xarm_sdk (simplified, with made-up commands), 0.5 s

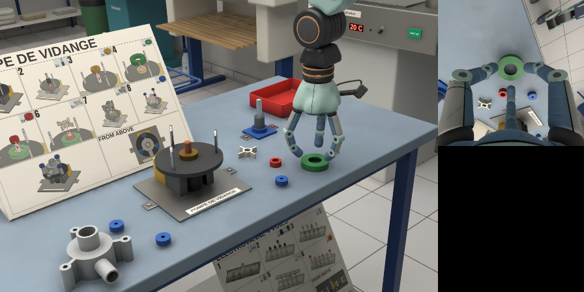R 373 39 41, 0 0 -100, -50 87 0, 51, tips 0 -34 147, 29 17 147, -29 17 147. Base. Camera -247 751 514, 72 -54 -44, -62 -78 -5
arm.set_servo_cartesian([373.0, 39.3, 40.7, 180.0, 0.2, -150.3])
arm.set_gripper_position(306)
arm.move_thumb(0.0, -33.7, 146.8)
arm.move_index(29.1, 16.8, 146.8)
arm.move_middle(-28.8, 16.8, 146.9)
base.move(0.0, 0.0, 0.0)

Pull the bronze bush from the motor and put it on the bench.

arm.set_servo_cartesian([392.9, 86.6, 129.0, 179.9, 0.1, -150.3])
arm.set_gripper_position(274)
arm.move_thumb(0.0, -31.2, 146.2)
arm.move_index(26.8, 15.2, 146.7)
arm.move_middle(-26.5, 16.0, 146.8)
